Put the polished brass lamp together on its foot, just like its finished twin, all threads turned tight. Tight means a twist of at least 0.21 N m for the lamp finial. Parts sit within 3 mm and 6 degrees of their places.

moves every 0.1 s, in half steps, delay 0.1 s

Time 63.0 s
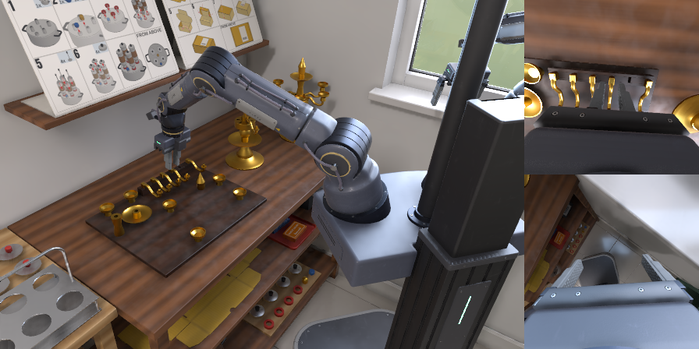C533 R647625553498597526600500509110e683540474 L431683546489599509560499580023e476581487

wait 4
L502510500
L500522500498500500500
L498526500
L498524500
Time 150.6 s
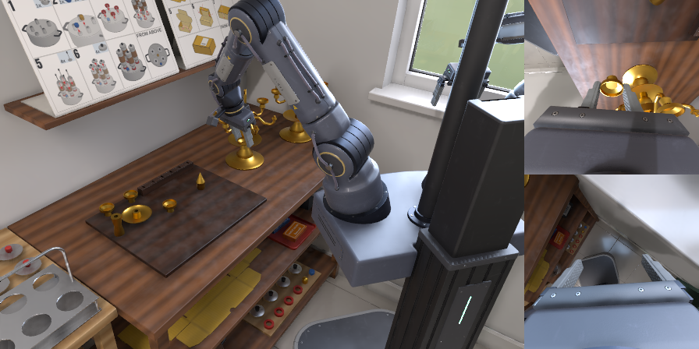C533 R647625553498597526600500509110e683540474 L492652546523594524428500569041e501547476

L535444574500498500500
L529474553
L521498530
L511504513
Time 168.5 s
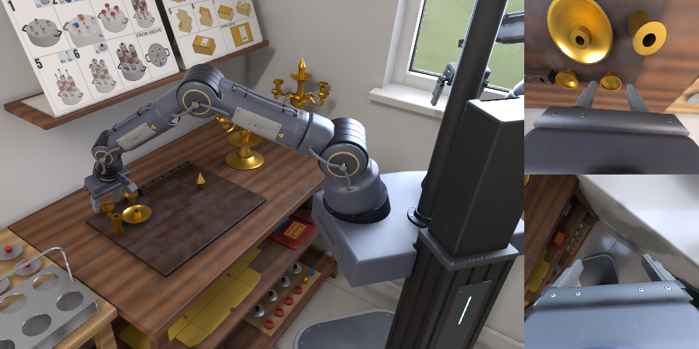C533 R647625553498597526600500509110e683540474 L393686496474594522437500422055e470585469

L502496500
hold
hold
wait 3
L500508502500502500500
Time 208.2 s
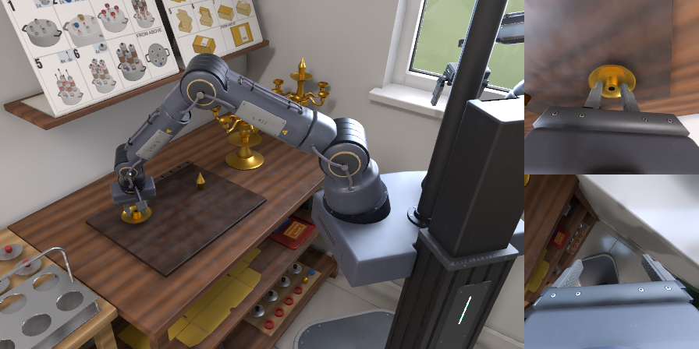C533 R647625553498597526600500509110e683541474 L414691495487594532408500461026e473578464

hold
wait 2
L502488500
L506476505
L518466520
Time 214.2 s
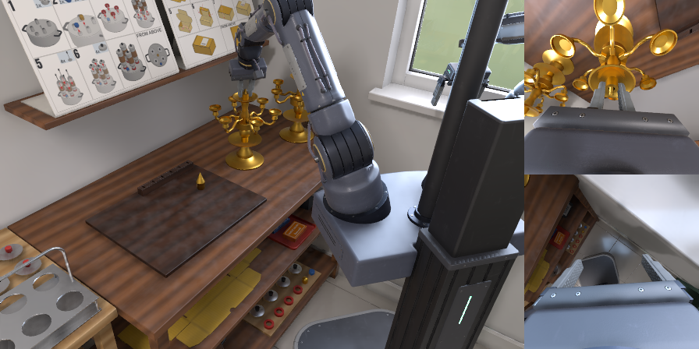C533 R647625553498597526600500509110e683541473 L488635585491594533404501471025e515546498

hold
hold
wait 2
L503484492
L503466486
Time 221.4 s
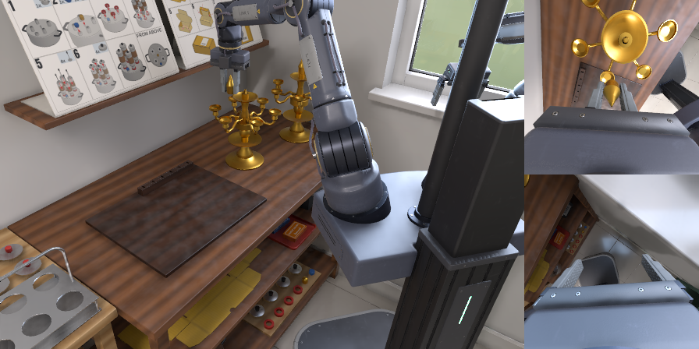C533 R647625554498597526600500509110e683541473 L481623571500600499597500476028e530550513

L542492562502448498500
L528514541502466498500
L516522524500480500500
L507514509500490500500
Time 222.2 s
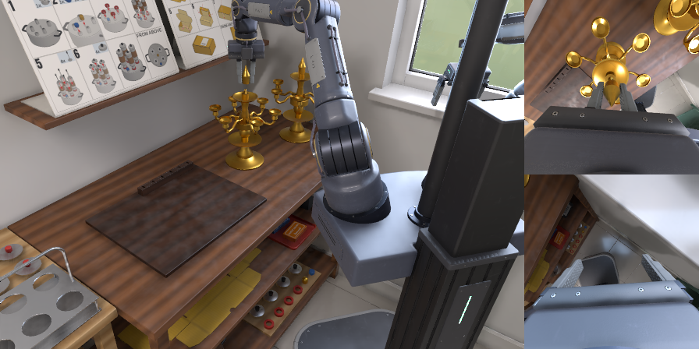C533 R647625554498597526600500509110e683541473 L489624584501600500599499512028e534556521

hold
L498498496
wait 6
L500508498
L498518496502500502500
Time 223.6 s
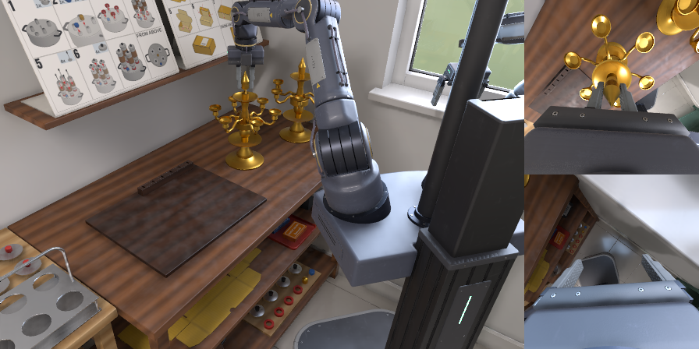C533 R647625554498597526600500509110e683541473 L489629583500600500599500512028e534556521

L500508498
hold
hold
L500500498500512500504
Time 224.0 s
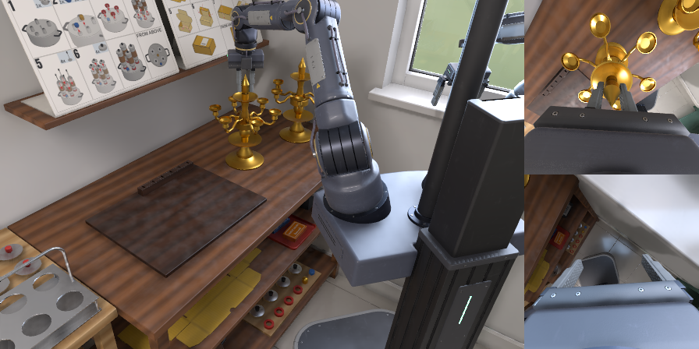C533 R647625554498597526600500509110e683541473 L489631584500600500599500512028e534556521

L500500498500528500500
L498500498500552500500
L498500498500574500500
L498500498500594500500
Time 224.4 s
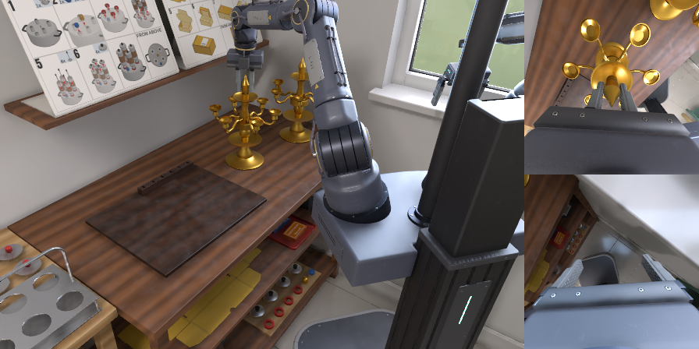C533 R647625554498597526600500509110e683541473 L489631584500600500599500484028e533556521

L498500498500610500500
L500500498500616500500
L500500498500616500500
L500500498500616500500
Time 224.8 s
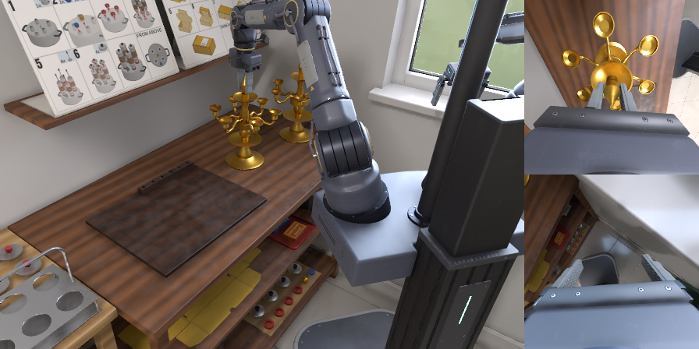C533 R647625554498597526600500509110e683541473 L488631584500600500547500412028e527555517

L500500498500616500500
L502500498500616500500
L502500498500616500500
L502500498500616500500
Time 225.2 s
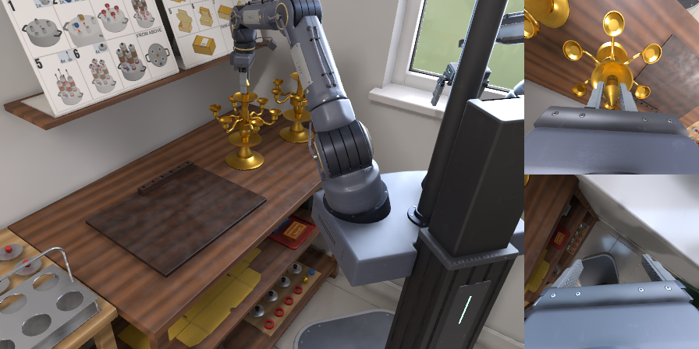C533 R647625554498597526600500509110e683541473 L488631584500600500464500407028e522555515

L502500496500616500500
L502500496500616500500
L502500496500616500500
L502500496500614500500
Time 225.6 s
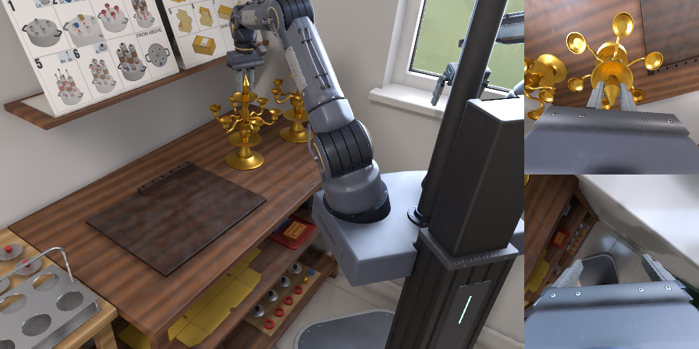C533 R647625554498597526600500509110e683541473 L488631585500600500406500467028e517556513

L503500494500616500500
L503500494500618500500
L501500494500618502500
L501500494500618502500
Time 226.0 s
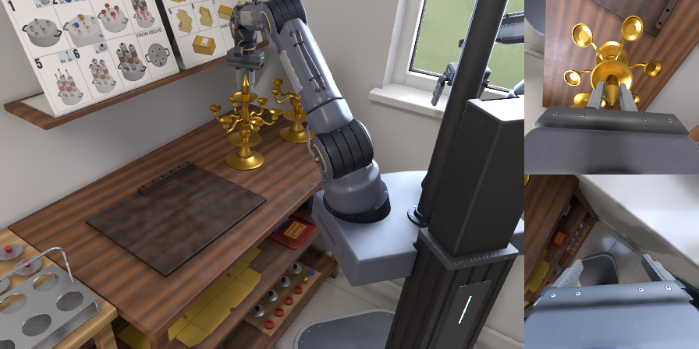C533 R647625554498597526600500509110e683541473 L489631585500600500414500550028e513556511

L501500494500618502500
L501500494500616502500
L499500494500616502500
L499500494500616500500
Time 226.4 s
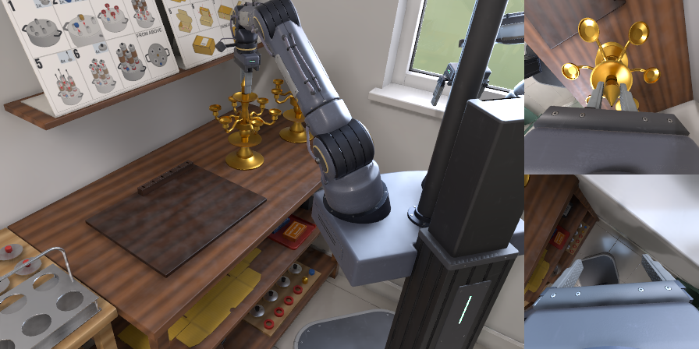C533 R647625554498597526600500509110e683541473 L489631584500600500483500598028e509558510

L499500494500616500500
L498500496500616500500
L498500496500614500500
L498500496500602500500
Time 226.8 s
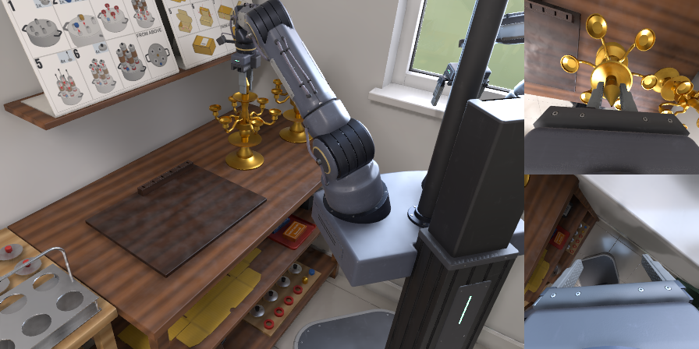C533 R647625553498597526600500509110e683541473 L489631584500600500554500584028e506559508

L498500496500590500500
L498500496500562500500
L498500496500540500500
L498500498500518500500
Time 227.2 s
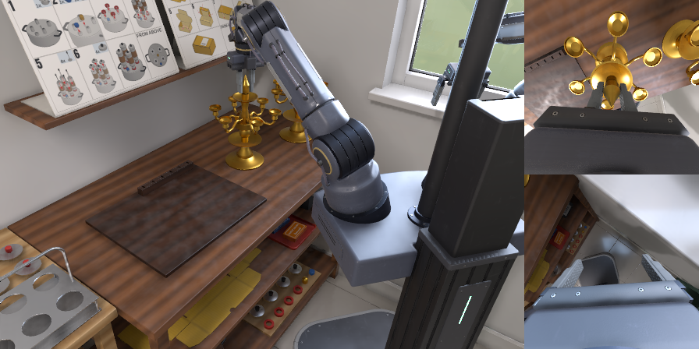C533 R647625554498597526600500509110e683541473 L489631584500600500591500541028e503560507

hold
hold
L500502498500500502510
L500502498500500502509
hold
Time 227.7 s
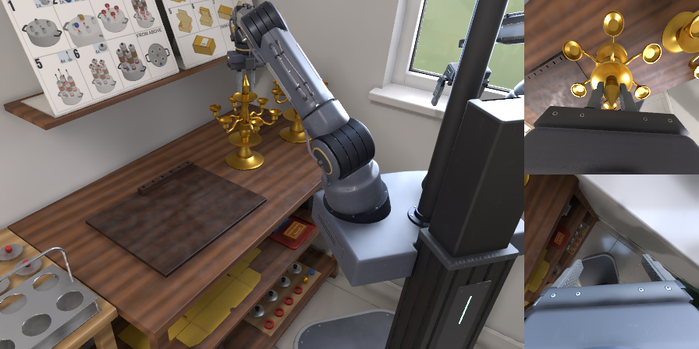C533 R647625553498597526600500509110e683540473 L489631584500600500593500536028e502561507

hold
L502498498500498500500
L502496498500488500500
L500496498502474500500
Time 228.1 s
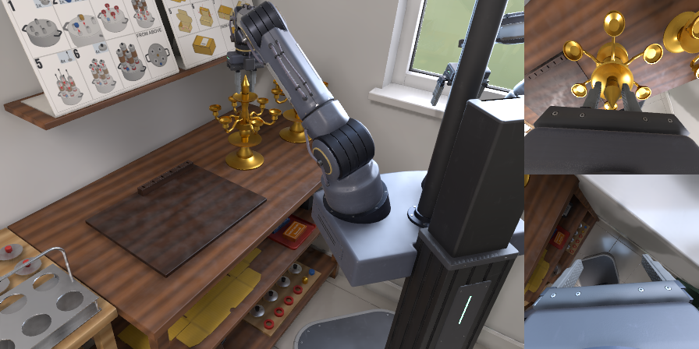C533 R647625554498597526600500509110e683541473 L489632583499600500593501538037e503561507

L500498498502450500500
L500498498500428500500
L502498498500408500500
L502498498500392500500
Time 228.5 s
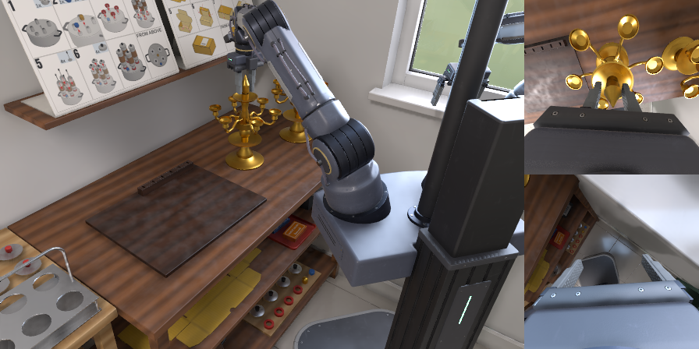C533 R647625553498597526600500509110e683541473 L489632583499600500575501566037e504560508

L500498498500386500500
L500498498502384500500
L500498498502386500500
L500498498500386500500e523492510
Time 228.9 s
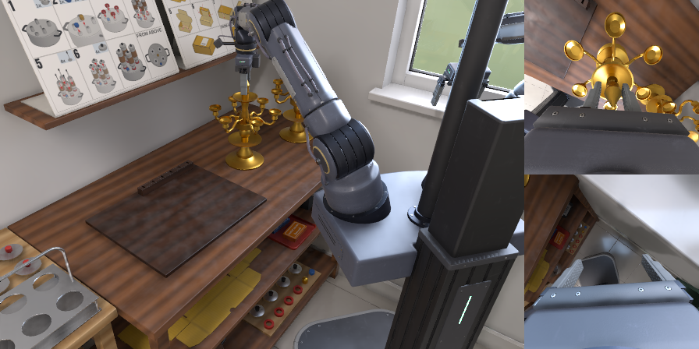C533 R647625554498597526600500509110e683541473 L489632584499600500503500600037e508558509

L500498498500386498500
L502498500500386500500
L500498498500386500500
L500498498500384500500
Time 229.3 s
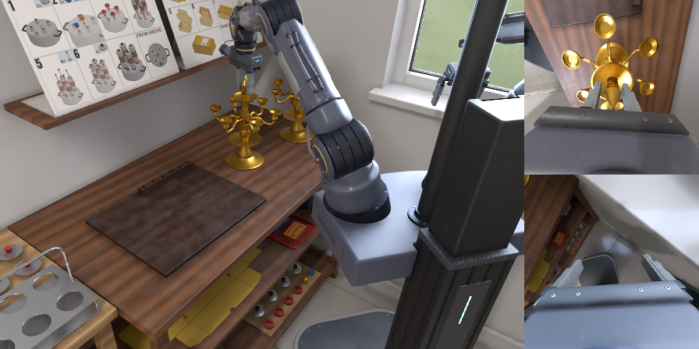C533 R647625554498597526600500509110e683540473 L489632584500600500427500568037e512556511

L500498498500388500500
L502498498500386500500
L500498498500386500500
L500500498500386500500
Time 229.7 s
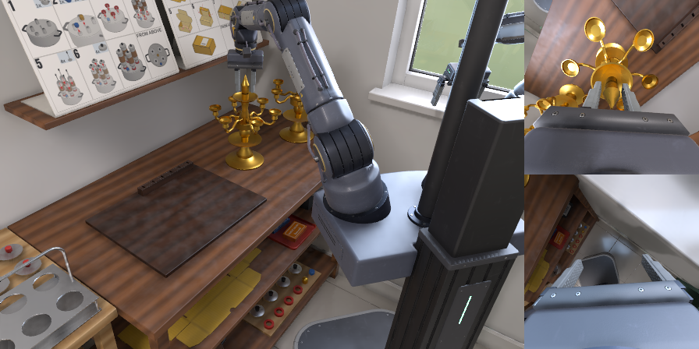C533 R647625554498597526600500509110e683540473 L489631584500600500401500490037e516555512

L500500498502384500500
L500498498502386500500
L500498498500386500500
L502498498500388500500
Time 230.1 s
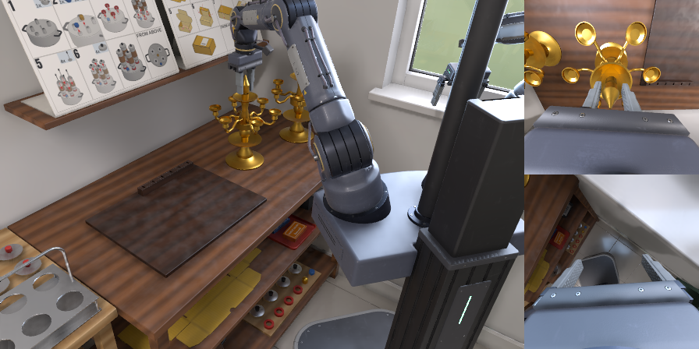C533 R647625553498597526600500509110e683540473 L489631584500600500451500413037e522554515

L500498498500386500500
L500498498500386500500
L500500500500386500500
L500498498502386500500
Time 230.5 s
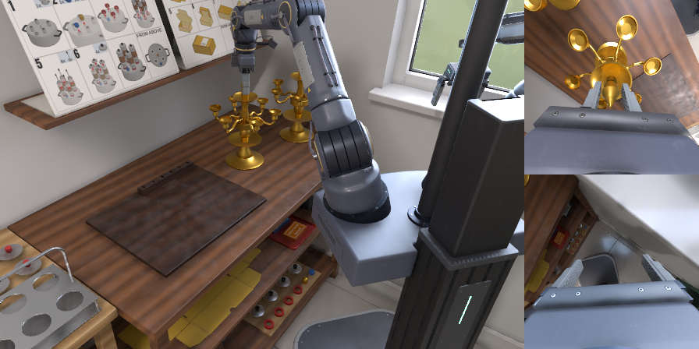C533 R647625554498597526600500509110e683540473 L489631584500600500523500403037e525555517

L500498498502384500500e529506515
L500498498500386500500
L500498498500386500500
L500498498500388500500
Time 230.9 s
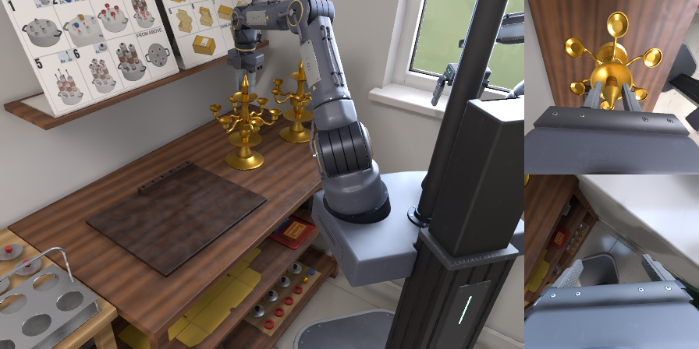C533 R647625553498597526600500509110e683541473 L489631584500600500588500453037e531556520

L500500498500400500500
L500498498500414500500
L500500498500442500500
L500498498502462500494
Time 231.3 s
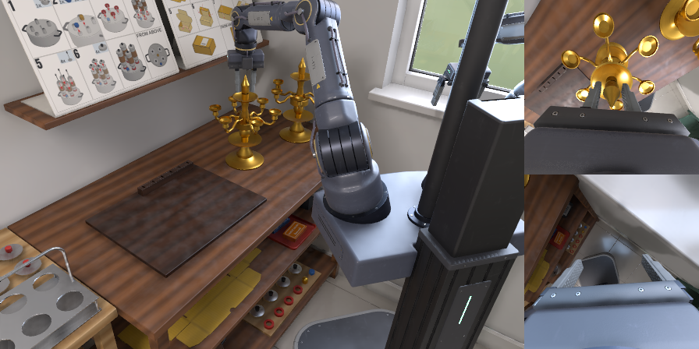C533 R647625554498597526600500509110e683541473 L489631584500600500597500525037e535557522

L500498498502482500500
hold
hold
hold
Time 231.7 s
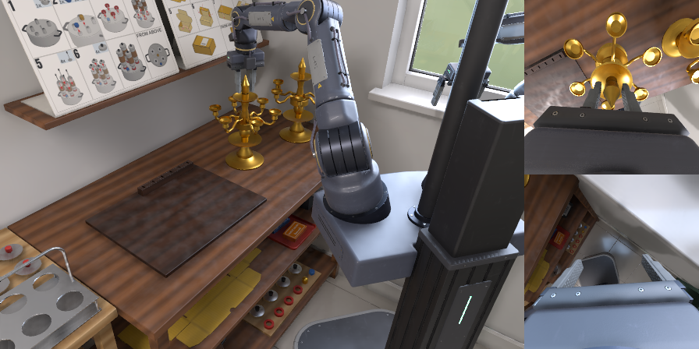C533 R647625553498597526600500509110e683541473 L489631584500600500591500542036e536557523

L500498498500500500494
hold
L500498496500500500494
hold
L500498498500500500494
L500498498500502500500
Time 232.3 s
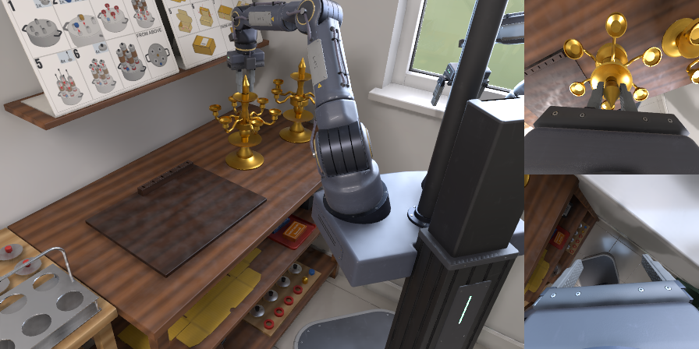C533 R647625554498597526600500509110e683541473 L489631584500600500591500542028e536557523

L500498498500512500500
L500498498500526500500
L500498496500550500500
L500498496500572500500
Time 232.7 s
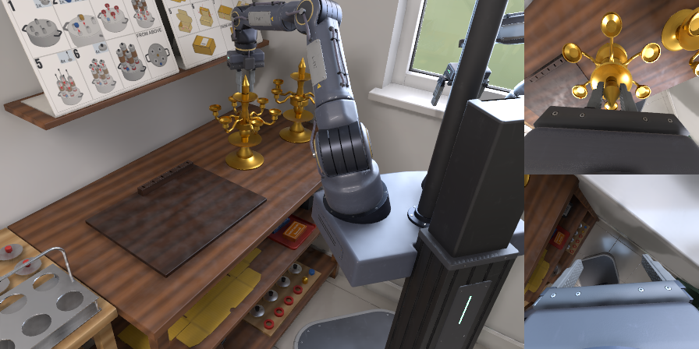C533 R647625554498597526600500509110e683541473 L489631584500600500596500528028e535557522

L500498496500592500500
L500498498500608500500
L500498498500614500500
L500498498500616500500
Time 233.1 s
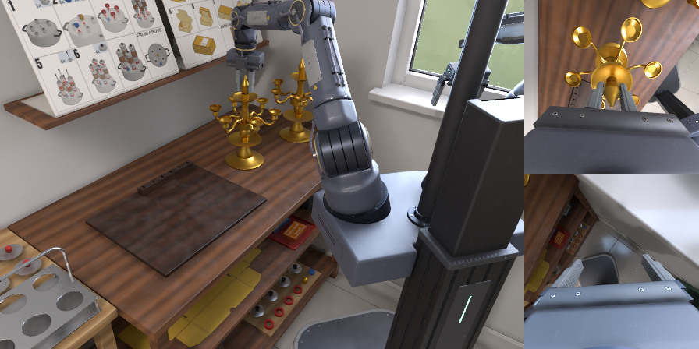C533 R647625553498597526600500509110e683541473 L489631584500600500587500450028e530556519

L500498496500616502500
L500498496500616502500
L500498496500614500500
L500498496500614500500
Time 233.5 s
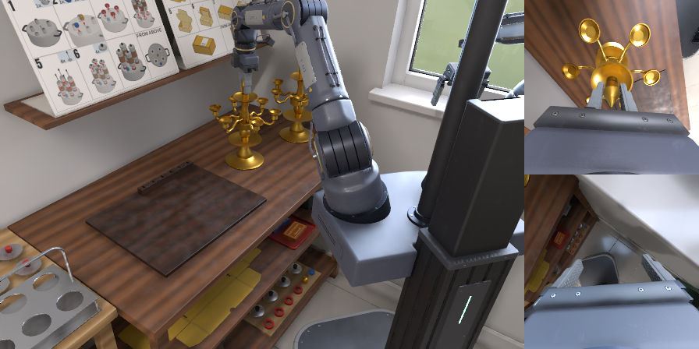C533 R647625554498597526600500509110e683541473 L488632584500600500519500402028e525555516

L500498496500612500500
L500498496500616500500
L500498496500616500500
L500498496500616500500
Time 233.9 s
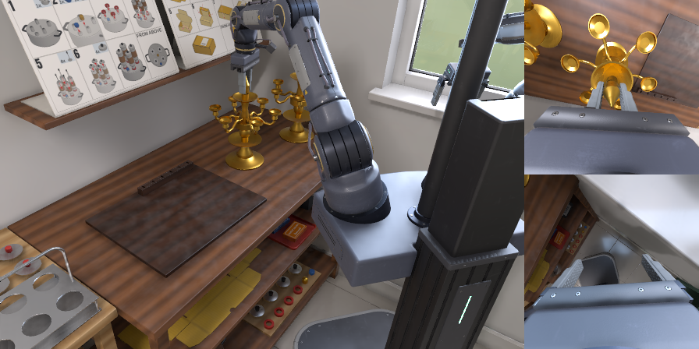C533 R647625554498597526600500509110e683541473 L489632584500600500440500420028e520555514

L500498496500616500500
L500498496500612500500
L500498496500614500500
L500498496500616502500
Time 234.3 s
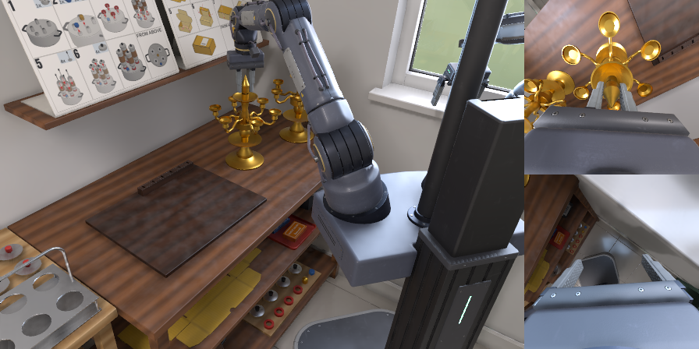C533 R647625554498597526600500509110e683541473 L489632584500600500400500493028e515556512

L500498496500614502500
L500498496500614502500
L498498496500614502500
L498498496500614502500
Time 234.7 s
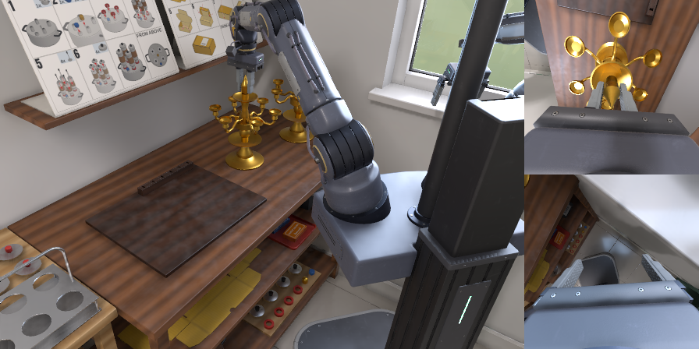C533 R647625554498597526600500509110e683541473 L489632584500600500422500563028e512557511

L498498496500616502500
L498498496500616500500
L498498496500614500500
L498498496500614500500e488504497
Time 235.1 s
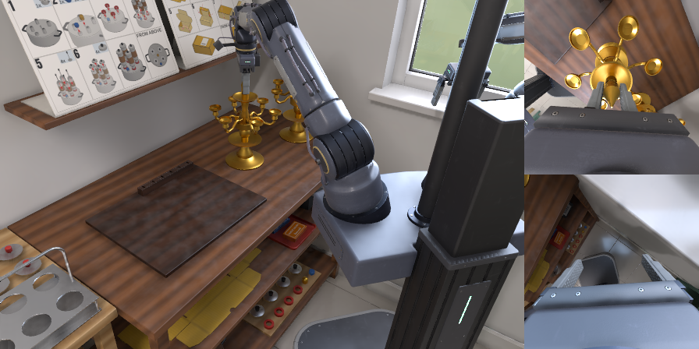C533 R647625554498597526600500509110e683541473 L489632584500600500507500600028e507559509

L498498496500612500500
L498498496500610500500
L498498496500602500500
L498498498500588500500
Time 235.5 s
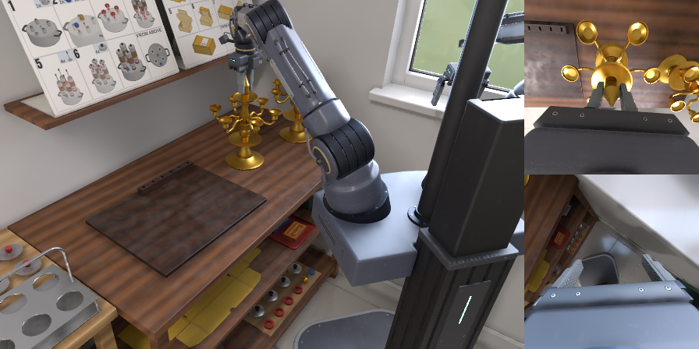C533 R647625554498597526600500509110e683540473 L489632584500600500577500564028e504560508

L498498498500560500500
L498498498500536500500
L498498498500518500500
hold
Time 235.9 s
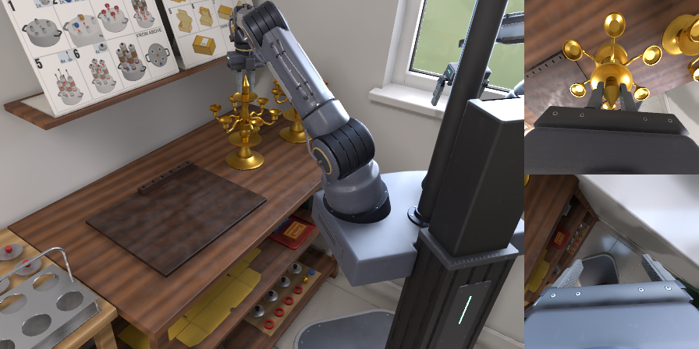C533 R647625554498597526600500509110e683540473 L489632584500600500593500537028e503561508

hold
L500498498500498500510
L500498498500498500509
hold
hold
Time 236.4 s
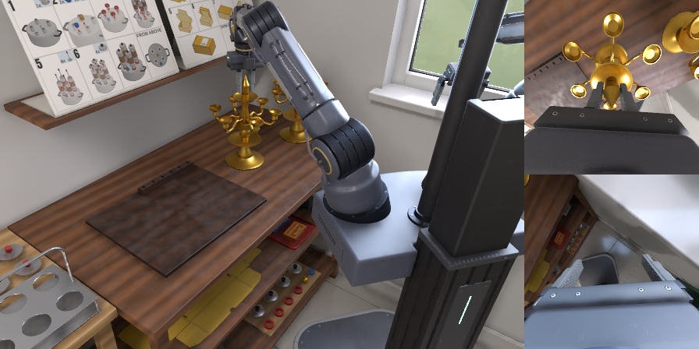C533 R647625554498597526600500509110e683540473 L489632584500600500593500537037e503561508

L500500498500498500500
L500500498500488500500
L502498498500474500500
L502498498500452500500
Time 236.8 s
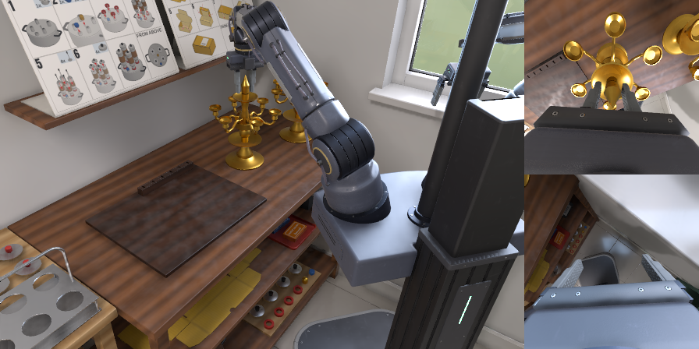C533 R647625554498597526600500509110e683540473 L488632584500600500590500543037e503560508

L500498496500428500500
L500498498502406500500
L502498498502392500500
L500498498500386500500
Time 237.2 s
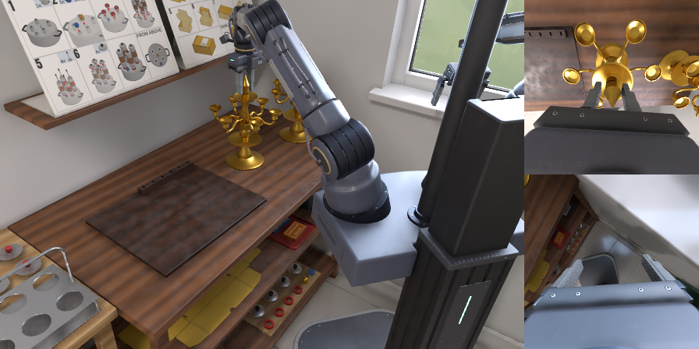C533 R647625554498597526600500509110e683540473 L488632584500600500561500579037e505559508

L500498498500386500500
L500498498500384500500
L502498498500384500500
L502498498500386500500
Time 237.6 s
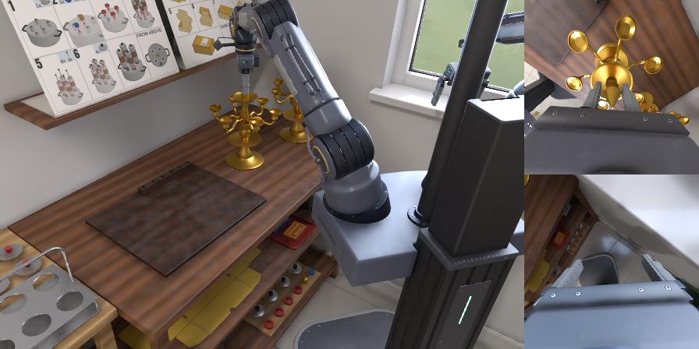C533 R647625554498597526600500509110e683540473 L489632584500600500470500595037e510557510

L500498498500384500500
L500498498500384500500
L500498498500386500500
L500500498500384500500
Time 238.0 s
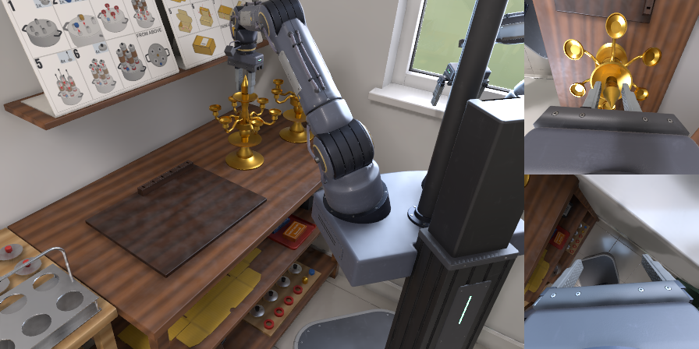C533 R647625554498597526600500509110e683540473 L489632584500600500413500550037e513556511

L500500498500388500500
L502498498502386500500
L500498498502384500500
L500498498500384498500
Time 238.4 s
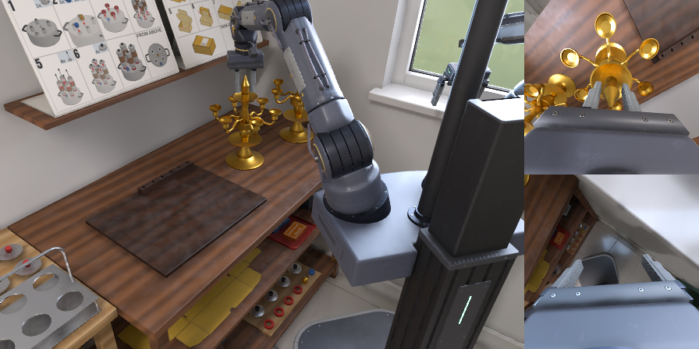C533 R647625554498597526600500509110e683540473 L489632584499600500405499467037e517555513

L500500498500386498500
L500500498500386500500
L502498498500384500500
L502498498500386500500
